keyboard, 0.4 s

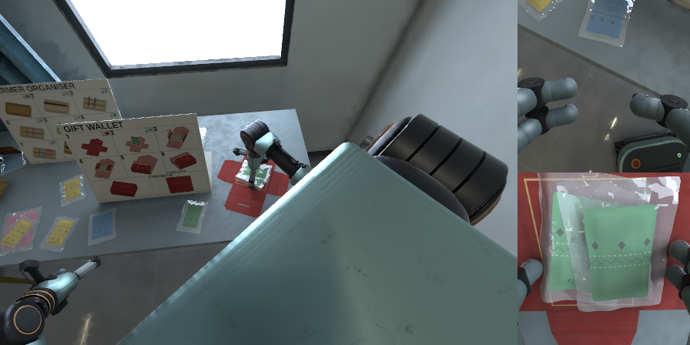R -10 750 432, 0 100 1, 25 -1 97, 109, tips 0 -63 146, 12 63 147, -12 63 147. L -467 614 68, -29 82 49, 86 0 51, 40, tips 0 29 130, 12 -28 131, -12 -28 131. Base. Camera 1548, 0 87 50, 100 0 0

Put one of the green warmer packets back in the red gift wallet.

R> a1 s3 x7 thumb 0 5 0 index 0 -6 1 middle 0 -6 1
